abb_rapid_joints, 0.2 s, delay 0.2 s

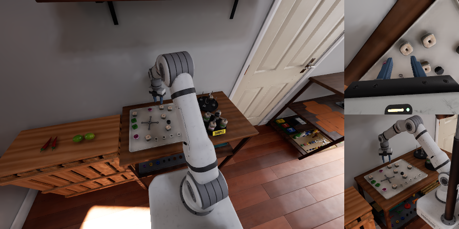R joints -9 40 85 0 55 48, 665 93 944, 0 0 -100, -63 -78 0, 42. Torso joints 497. Base. Camera 1 133 1527, 65 -14 -74, -22 -98 0
MoveAbsJ [-8.8,40.3,84.5,-0.2,55.4,48.0], vmax, fine, tool0;
g_MoveTo 42.4;
Set_torso [497.1];
Set_base [0.0,0.0,0.0];

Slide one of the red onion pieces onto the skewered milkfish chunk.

MoveAbsJ [-15.2,43.8,81.9,0.4,54.3,59.7], vmax, fine, tool0;
Set_base [0.3,0.0,0.0];
